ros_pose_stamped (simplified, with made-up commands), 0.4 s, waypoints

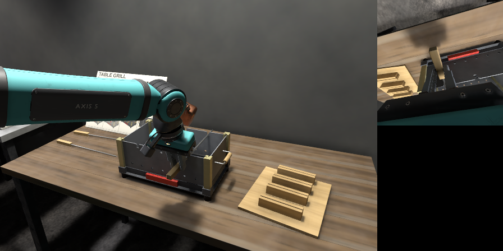R 581 -15 144, 29 12 -95, -28 96 3, 19. Base. Camera 117 -478 546, 68 62 -39, 66 -75 -2
pose: {position: {x: 0.5811, y: -0.0146, z: 0.1441}, orientation: {x: -0.136, y: 0.978, z: 0.038, w: 0.153}}
gripper: {position: 0.0186}
base: {forward: 0.0000, left: 0.0000, turn_left: 0.000}

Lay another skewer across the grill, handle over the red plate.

pose: {position: {x: 0.5813, y: -0.0148, z: 0.1478}, orientation: {x: -0.133, y: 0.979, z: 0.037, w: 0.154}}
gripper: {position: 0.0320}
base: {forward: 0.0001, left: 0.0001, turn_left: 0.000}
